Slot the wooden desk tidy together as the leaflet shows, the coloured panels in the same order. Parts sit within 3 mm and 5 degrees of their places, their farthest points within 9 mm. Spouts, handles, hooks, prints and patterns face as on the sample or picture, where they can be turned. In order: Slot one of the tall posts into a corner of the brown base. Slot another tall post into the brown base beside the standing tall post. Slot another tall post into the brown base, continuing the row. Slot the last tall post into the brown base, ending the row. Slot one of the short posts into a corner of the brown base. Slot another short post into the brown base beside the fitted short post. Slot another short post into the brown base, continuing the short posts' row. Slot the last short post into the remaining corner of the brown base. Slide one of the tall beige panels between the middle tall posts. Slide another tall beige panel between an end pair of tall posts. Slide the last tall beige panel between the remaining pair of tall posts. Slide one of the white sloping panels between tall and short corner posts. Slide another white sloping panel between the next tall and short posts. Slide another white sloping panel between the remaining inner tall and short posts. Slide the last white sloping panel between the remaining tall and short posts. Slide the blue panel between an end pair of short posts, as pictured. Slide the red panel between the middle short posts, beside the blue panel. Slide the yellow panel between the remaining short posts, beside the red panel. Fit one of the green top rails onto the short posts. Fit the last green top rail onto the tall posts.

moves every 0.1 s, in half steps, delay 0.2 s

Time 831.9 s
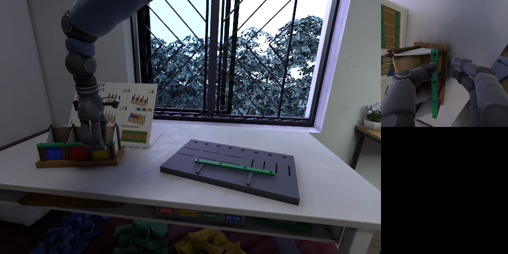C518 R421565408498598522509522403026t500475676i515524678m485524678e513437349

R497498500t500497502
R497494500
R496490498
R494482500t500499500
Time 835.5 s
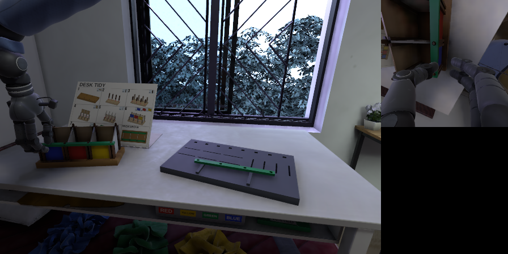C518 R375565404499598521509521403026t500475677i515524678m485524678e475438383

R499490498
R500482500
R504476499t500501499
R523468496
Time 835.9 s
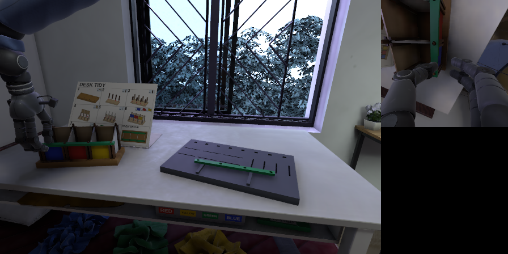C518 R375563404499598520509520402028t500474678i515524678m485524678e475436383

R547466496497504500500e549472462
R574472497497506500500e573474444
R594484495497508500500
R604496494496508498500
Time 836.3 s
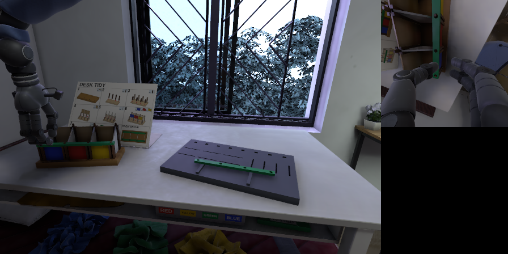C518 R387557403499598519507519402026t500475677i515524678m485524678e484430376

R607502495496508498500
R607506495496508498500e585506418
R607508495496508498500e582504415
R608508496496510498500e577506415
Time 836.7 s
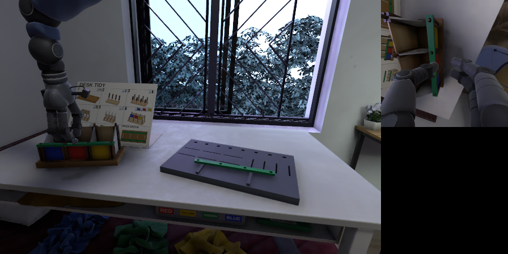C518 R410558402500599516501516401026t500475677i515524678m485524678e502431360

R607508495497510500500e568510414
R607508495496508498500e564512415
R607508495496508498500e558508415
R605506496497508500500e551508416
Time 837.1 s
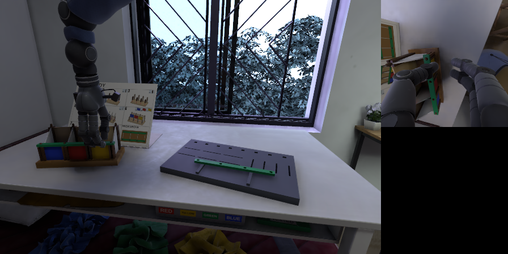C518 R431560401501599513495513401026t500475677i515524678m485524678e517432342

R607508495497508500500e545512421
R607508492496508498500e542510424
R607508495496508498500
R607508495496510498500
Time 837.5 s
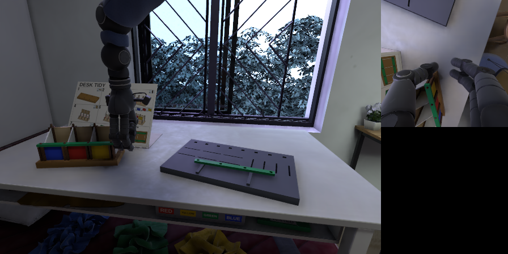C518 R457562400501599510489510401026t500475677i515524678m485524678e526433325

R607506495497510500500
R605508493497508500500e524508439
R605508493496508498500e519504449
R605506496496508498500e517508453
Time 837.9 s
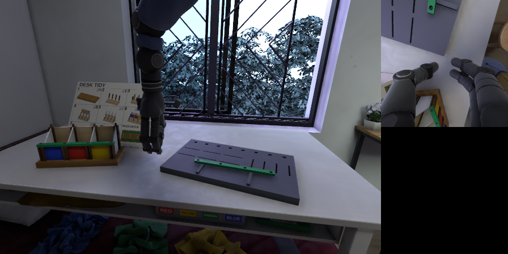C518 R480564400501600507483507402026t500475677i515524678m485524678e533436311

R607506495496508498500e514508458
R607506495497508500500e511506464
R605506496497508500500
R605508493497508500500
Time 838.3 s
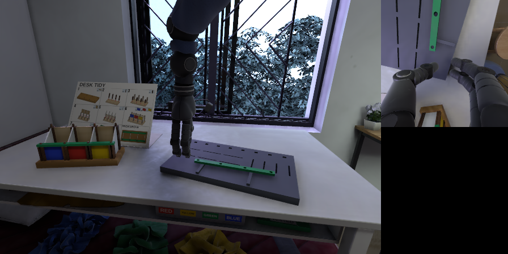C518 R503566399501600504477504403026t500475677i515524678m485524678e535437302

R603510493497508497500
R594510495497508497500
R584510496499508498500e502508496
R567512495499506498500
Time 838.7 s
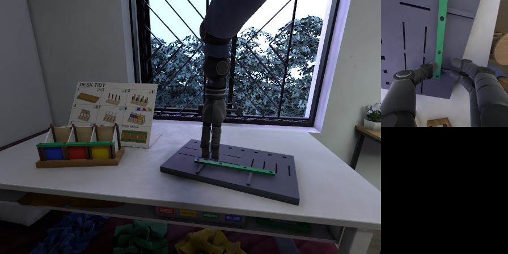C518 R524569398501600502471502404026t500475677i515524678m485524678e537439298

R550514496499504498500
R528514499
R513510499
R503504497
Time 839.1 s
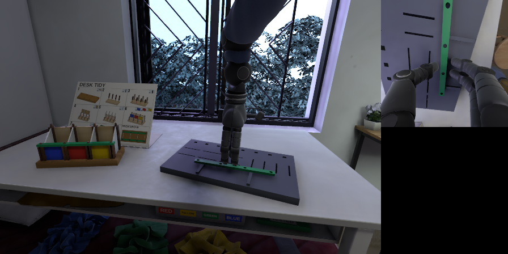C518 R534572398501600501469501405026t500475677i515524678m485524678e537440298

hold
hold
hold
R496502498500502500500
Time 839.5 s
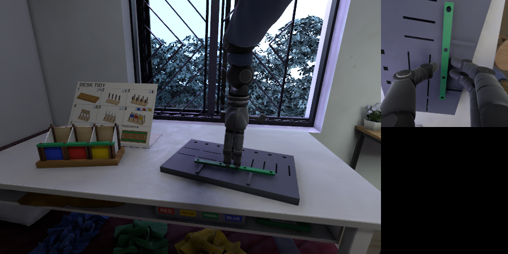C518 R534573398501600501469501405026t500475677i515524678m485524678e537441297

R496508498
R497516497
R499520498
R499516498
R497508500
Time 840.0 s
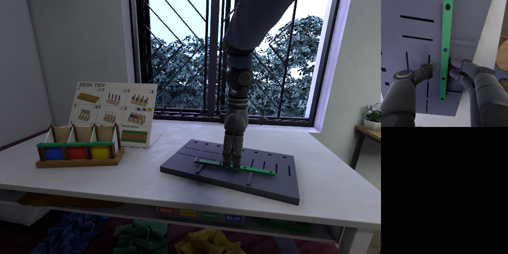C518 R534576397501600501468501405026t500475677i515524678m485524678e537442298

R497502500500500500500
hold
hold
Rt500505500i500496500m500496500
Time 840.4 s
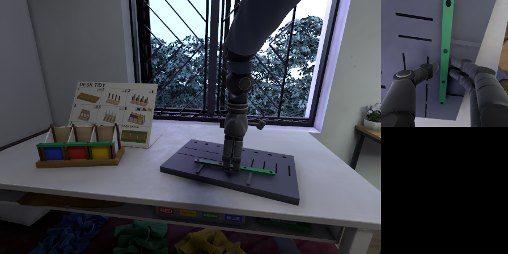C518 R534578398501600501468501405026t500475677i515524678m485524678e537443299

Rt500506500i500495500m500495500
Rt500506500m500495500
Rt500506500i500495500m500495500
Rt500506500i500495500m500495500
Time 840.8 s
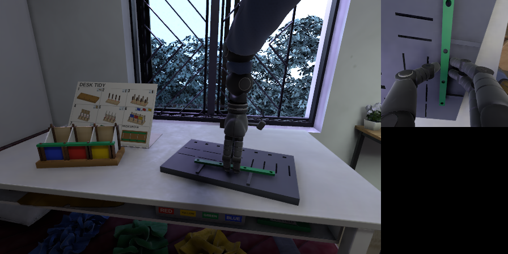C518 R534578398501600501468501405017t500480677i515520678m485519678e537443299

Rt500502500i500499500m500499500
Rt500504498i500498499m500497499
Rt500507497i500496498m500495498
R497496497t500507497i500495498
R496488498t500507497i500494498m500493498
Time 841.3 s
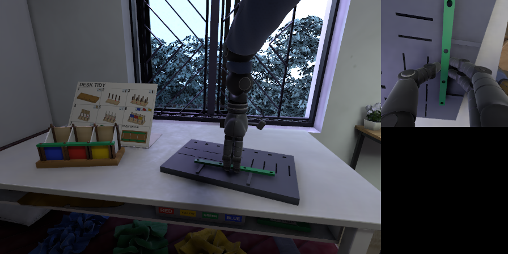C518 R534578398501600501468501405015t500482677i515519678m485519679e537443299

R490478501
R470468508500498500500
R445464513500494500500e494486518
R421460521500492500500e491482529
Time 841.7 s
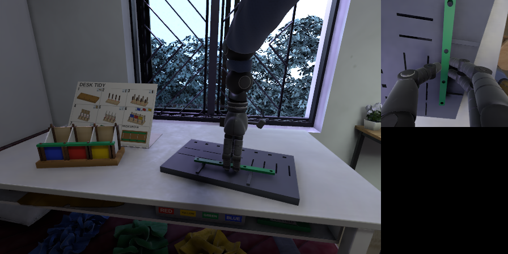C518 R532575398501600501469501405014t500482677i515519678m485518679e537442298

R405462525500492500500e487480537
R396466527500492500500
R393468527498490501500
R395468528498490501500
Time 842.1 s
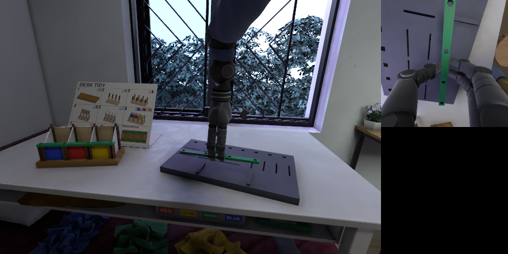C518 R516569402501600501474501404014t500482677i515519678m485518679e535437305

R393470527498492501500e479486555
R395470528500492500500e476482558
R392468528500490500500e475484559
R393470527498490501500e473492561
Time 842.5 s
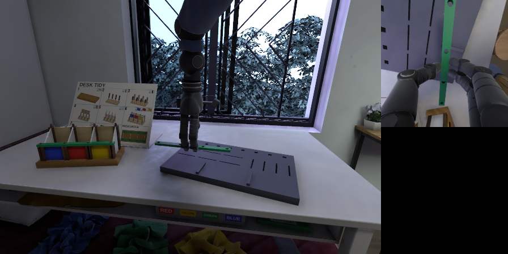C518 R492562409501600501481501402014t500482677i515519678m485518679e530434316

R393470527498492501500e469490564
R393470527501492502500e467486560
R393470527501490502500e465486560
R392470525498490501500e458488568
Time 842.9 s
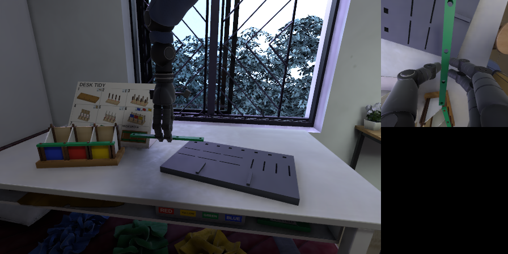C518 R470556414501600501487501401014t500482677i515519678m485518679e524430329

R393470527498490501500e457486566
R393470529500490500500
R393472527500492500500
R393470527501492502500
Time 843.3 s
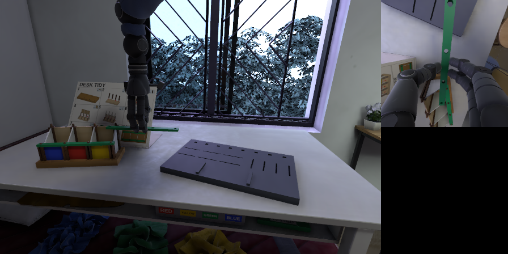C518 R450551419501600500494500400014t500482677i515519678m485518679e514426344

R393470527501490502500e446488563
R395470525498490501500e439478564
R390470526498490501500e419450568
R393476527500492500500e419452562
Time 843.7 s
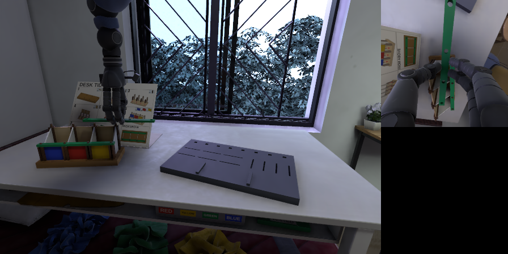C518 R428546425501600501500501400014t500482677i515519678m485518679e501422359

R396482527501492502500e426478559
R403500523501492502500
R418514521501492502500
R442528513
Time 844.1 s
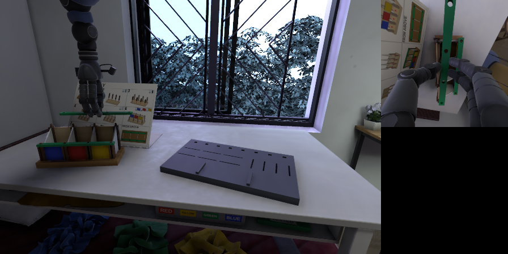C518 R406542431501600500506500400014t500482677i515519678m485518679e485416372

R464536507500498500500
R480530501500498500500
R492520499
hold
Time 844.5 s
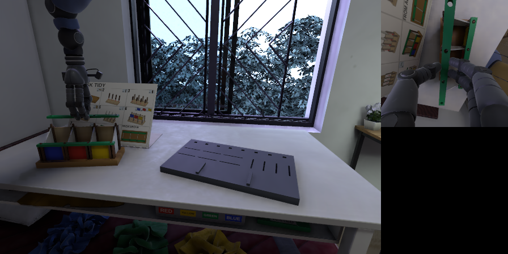C518 R395549434501600500510500400014t500482677i515519678m485518679e478421378

hold
hold
hold
hold
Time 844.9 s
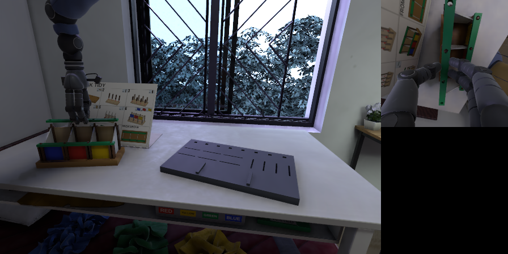C518 R395550434501600500510500401014t500482677i515519678m485518679e478422378

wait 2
R497502500
R497506503497498500500
R497510503494498500500
R497510503
R497510500
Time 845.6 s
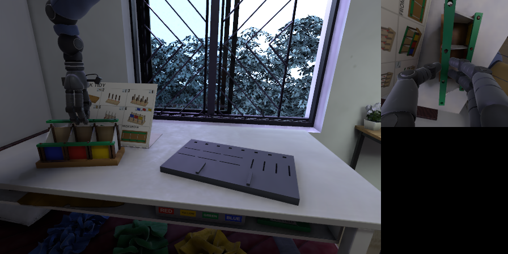C518 R395552434501600498511498401014t500482677i515519678m485518679e477423379

R496508498
R496508498
R497508500
hold
